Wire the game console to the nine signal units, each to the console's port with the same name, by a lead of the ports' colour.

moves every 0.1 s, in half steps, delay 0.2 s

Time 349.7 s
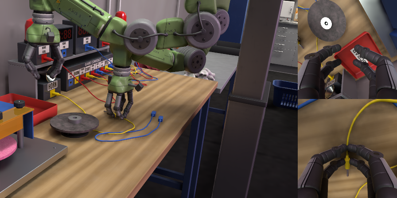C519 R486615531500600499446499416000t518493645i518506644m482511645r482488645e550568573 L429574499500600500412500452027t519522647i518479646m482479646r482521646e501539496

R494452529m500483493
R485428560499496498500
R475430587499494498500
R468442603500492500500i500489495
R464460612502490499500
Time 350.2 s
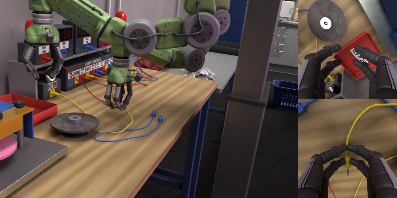C519 R484604540501600499448499415000t518493645i518506644m482511646r482489646e548565576 L429574499500600500412500452027t519522647i518479646m482479646r482521646e501539496

R460472617502488499500
R457484616503488501500
R454492615503488501500
R452502615503490501500
R449514614501490502500
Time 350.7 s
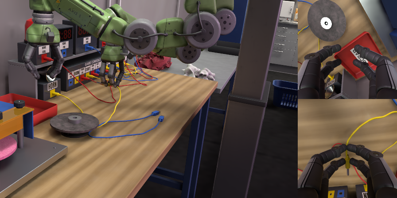C519 R472596573502600499457499410000t518493645i518506644m482511646r482489646e544559583 L429574499500600500412500452027t519522647i518479646m482479646r482521646e501539496

R444526605501490502500
R442538590
R448542566503496501500
R464536538
R480522517
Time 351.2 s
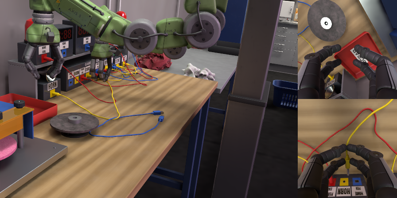C519 R458604599502600499464500407000t518492645i518506644m482511646r482489646e531559590 L429574500500600500412500452027t519522647i518479646m482479646r482521646e501539496

hold
hold
hold
hold
hold
